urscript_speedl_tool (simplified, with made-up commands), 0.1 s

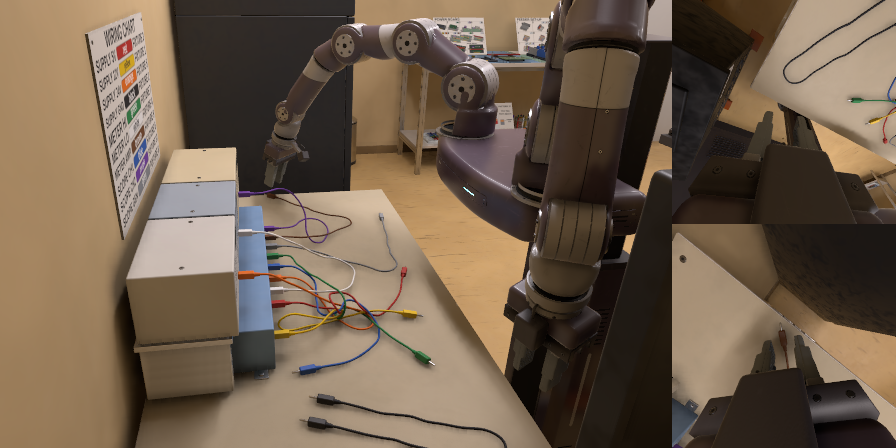R -179 555 1481, -26 95 16, 53 0 85, 30. L 266 458 540, 7 98 19, -55 -12 82, 32. Base. Camera 1415, 1 43 90, 100 -1 0

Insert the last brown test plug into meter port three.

right: speedl(in_tool([0.000, 0.000, 0.000, 0.00, 0.00, 0.00]), a=5)
right: rq_move(174)
left: speedl(in_tool([0.000, 0.000, 0.000, 0.00, 0.00, 0.00]), a=5)
left: rq_move(169)
set_base([0.000, 0.000, 0.00])
